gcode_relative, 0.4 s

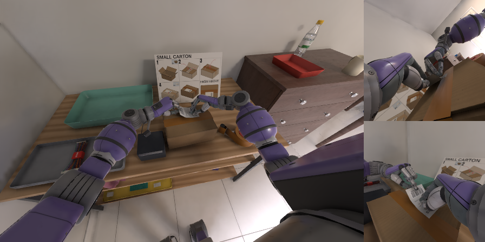R 517 -237 130, 11 63 -77, 90 27 35, 0, tips 14 41 123, 21 51 126, 4 49 125, -12 51 121. L 545 -178 142, 15 -77 -62, -3 62 -78, 0, tips 16 -39 123, 17 -51 125, 6 -45 62, -10 -43 55. Base. Head -22 50. Camera 142 -28 566, 60 -24 -77, -37 -93 0

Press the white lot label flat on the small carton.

T2 G91 G1 X0.0 Y0.0 Z0.0 A0.0 B0.0 C0.0 S0.2
T2 M100 (thumb) -1.2 6.8 1.4
T2 M100 (index) -0.3 -6.5 1.4
